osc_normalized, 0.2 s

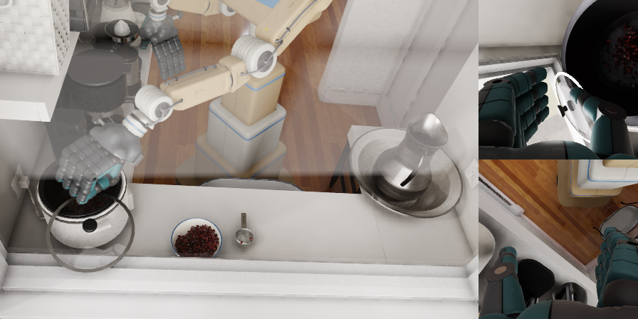R 305 -242 42, 0 0 -100, 0 100 0, 156, tips 0 -96 181, 43 93 184, 14 93 184, -14 93 184, -43 93 184. L 908 255 239, 84 3 -53, -53 -2 -84, 41, tips 0 36 181, 43 -31 183, 14 -31 183, -14 -31 183, -43 -31 183. Camera 1168 918 1166, -51 -40 -76, -72 69 12

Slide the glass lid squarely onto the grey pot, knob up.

[0.000, 0.000, 0.000, 0.000, 0.000, 0.000, -1.00, 0.000, 0.000, 0.000, 0.000, 0.000, 0.000, 0.000, 0.000, 0.000, 0.000, 0.000, 0.000, 0.000, 0.000, 0.000, 0.001, 0.001, 0.010, 0.000, 0.000, 0.000, 0.46, 0.000, -0.008, -0.002, 0.000, 0.000, 0.000, 0.000, 0.000, 0.000, 0.000, 0.000, 0.000, 0.000, 0.000, 0.000]
